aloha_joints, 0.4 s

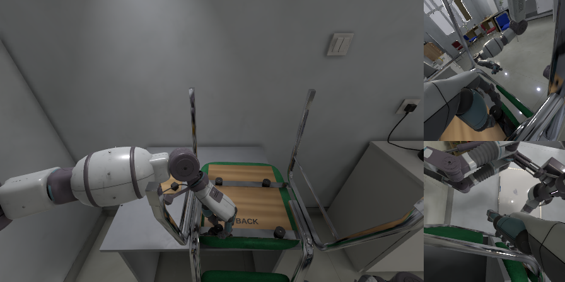R joints 10 22 23 97 111 -100 -153, 441 -319 696, 62 69 -37, -61 72 33, 0, tips 83 118 98, 33 101 130, 7 105 137. L joints 95 40 -84 114 95 -61 -44, 533 -20 838, -1 1 -100, 34 94 0, 0, tips 6 -43 152, 39 -73 154, 9 -55 87. Torso joints 429. Base. Head 0 35. Camera 227 1 1399, 81 0 -58, 0 -100 0
[1.657, 0.700, -1.468, 1.987, 1.663, -1.057, -0.762, 0.00, 0.006, -0.043, 0.152, 0.039, -0.073, 0.154, 0.009, -0.055, 0.087, 0.174, 0.391, 0.395, 1.701, 1.938, -1.749, -2.678, 0.00, 0.083, 0.118, 0.098, 0.033, 0.101, 0.130, 0.007, 0.105, 0.137, 0.429, 0.000, 0.000, 0.000, 0.001, 0.619]

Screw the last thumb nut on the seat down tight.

[1.657, 0.698, -1.467, 1.985, 1.665, -1.057, -0.764, 0.07, 0.004, -0.037, 0.153, 0.041, -0.079, 0.154, 0.009, -0.055, 0.087, 0.174, 0.391, 0.395, 1.701, 1.938, -1.749, -2.677, 0.00, 0.084, 0.118, 0.099, 0.033, 0.101, 0.130, 0.007, 0.105, 0.137, 0.429, 0.000, 0.000, 0.000, 0.001, 0.619]
